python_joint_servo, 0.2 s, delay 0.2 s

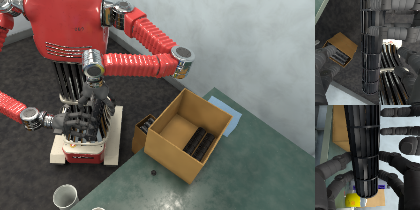R joints 48 24 -67 95 133 -24 -84, 477 149 154, 9 100 0, 1 0 100, 37, tips 18 -30 146, 18 23 146, -18 24 146, -18 -30 146. L joints 91 46 -79 123 -88 98 -18, 412 168 198, 0 0 -100, -10 -100 0, 100, tips 18 57 147, 18 -59 147, -18 -58 147, -18 58 147. Torso joints 383. Camera 991 291 959, -62 12 -77, 3 99 14
right.servo_j([0.831, 0.422, -1.175, 1.661, 2.314, -0.417, -1.459])
right.gripper.move(0.037)
right.move_thumb(0.018, -0.030, 0.146)
right.move_index(0.018, 0.023, 0.146)
right.move_middle(-0.018, 0.024, 0.146)
right.move_ring(-0.018, -0.030, 0.146)
left.servo_j([1.596, 0.802, -1.387, 2.153, -1.533, 1.715, -0.319])
left.gripper.move(0.100)
left.move_thumb(0.018, 0.057, 0.147)
left.move_index(0.018, -0.059, 0.147)
left.move_middle(-0.018, -0.058, 0.147)
left.move_ring(-0.018, 0.058, 0.147)
torso.move(0.383)

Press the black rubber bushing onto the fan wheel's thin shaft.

right.servo_j([0.831, 0.423, -1.174, 1.662, 2.305, -0.416, -1.468])
right.gripper.move(0.022)
right.move_thumb(0.018, 0.002, 0.133)
right.move_index(0.018, -0.017, 0.124)
right.move_middle(-0.018, -0.017, 0.124)
right.move_ring(-0.018, 0.012, 0.127)
left.servo_j([1.583, 0.868, -1.377, 1.987, -1.558, 1.717, -0.619])
left.gripper.move(0.076)
left.move_thumb(0.018, 0.048, 0.146)
left.move_index(0.018, -0.043, 0.144)
left.move_middle(-0.018, -0.040, 0.141)
left.move_ring(-0.018, 0.039, 0.140)
